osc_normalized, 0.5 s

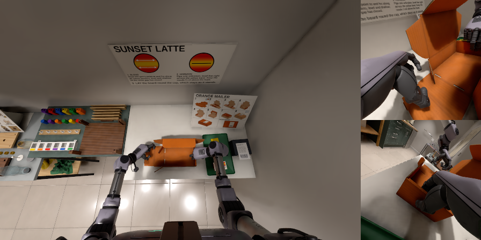R 289 -110 41, -2 18 -98, -8 98 18, 5, tips 15 39 123, 22 59 125, 5 58 124, -12 43 56, -28 41 51. L 328 197 67, 0 -47 -88, -88 41 -22, 30, tips 16 -15 108, 24 -77 110, 5 -44 75, -11 -40 66, -27 -37 60. Base. Camera 216 -1 976, 36 -1 -93, -2 -100 0

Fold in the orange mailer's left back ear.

[-0.012, 0.014, -0.049, 0.036, -0.015, -0.026, 0.99, 0.000, -0.010, 0.002, 0.006, 0.010, 0.002, 0.000, 0.015, 0.007, 0.000, 0.000, 0.000, 0.000, 0.000, 0.000, 0.091, -0.111, -0.140, -0.020, -0.027, -0.001, 0.37, 0.000, 0.000, 0.000, 0.000, 0.000, 0.000, 0.000, 0.000, 0.000, 0.000, 0.000, 0.000, 0.000, 0.000, 0.000, 0.000, -0.002, 0.000]
